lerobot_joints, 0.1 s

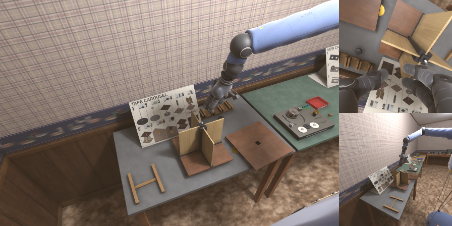R joints 105 20 -112 107 -60 -3 56, 762 61 324, 21 17 -96, -51 86 4, 26, tips 0 -25 176, 15 23 178, -15 24 178. Torso joints 813. Base. Camera 30 354 1017, 73 -6 -68, -16 -98 -8
{"j1.pos": 105.4, "j2.pos": 19.7, "j3.pos": -111.8, "j4.pos": 106.8, "j5.pos": -59.8, "j6.pos": -2.9, "j7.pos": 55.8, "grip.pos": 17, "thumb_x.pos": 0.0, "thumb_y.pos": -25.5, "thumb_z.pos": 176.3, "index_x.pos": 15.2, "index_y.pos": 23.4, "index_z.pos": 178.2, "middle_x.pos": -15.2, "middle_y.pos": 23.6, "middle_z.pos": 177.6, "t1.pos": 813.4, "forward.pos": 0.0, "left.pos": 0.0, "turn_left.pos": 0.0}

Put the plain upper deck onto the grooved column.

{"j1.pos": 107.1, "j2.pos": 25.3, "j3.pos": -112.5, "j4.pos": 110.4, "j5.pos": -57.5, "j6.pos": -0.2, "j7.pos": 44.6, "grip.pos": 17, "thumb_x.pos": 0.0, "thumb_y.pos": -24.8, "thumb_z.pos": 176.3, "index_x.pos": 15.2, "index_y.pos": 23.0, "index_z.pos": 178.1, "middle_x.pos": -15.2, "middle_y.pos": 22.9, "middle_z.pos": 177.5, "t1.pos": 812.0, "forward.pos": 0.0, "left.pos": 0.0, "turn_left.pos": 0.0}
